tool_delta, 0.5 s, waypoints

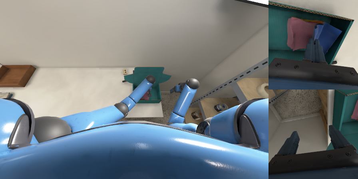R 372 715 347, -1 97 24, -100 0 -1, 80. L 83 793 373, -18 98 0, -98 -18 -1, 3. Base. Head 0 63. Camera 916, 0 89 46, 100 0 0

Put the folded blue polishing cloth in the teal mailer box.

L501488508499500500497 B500500500
